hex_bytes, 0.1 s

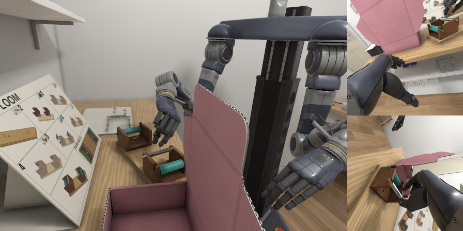R -35 287 560, -42 77 -48, 52 -23 -82, 11, tips 15 29 125, 15 65 126, 6 43 74, -10 40 66, -22 39 59. L 273 343 415, -35 93 10, 82 25 51, 96, tips 15 12 123, 21 -106 124, 4 -106 125, -13 -107 122, -28 -104 102. Base. Camera 391, 1 34 94, 100 -3 0

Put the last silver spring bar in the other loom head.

7B86FC7A88517F8808E49800800800800800800800800800800800800800800800800800800800800800000800800800800800800800800800800800800800800800800800800
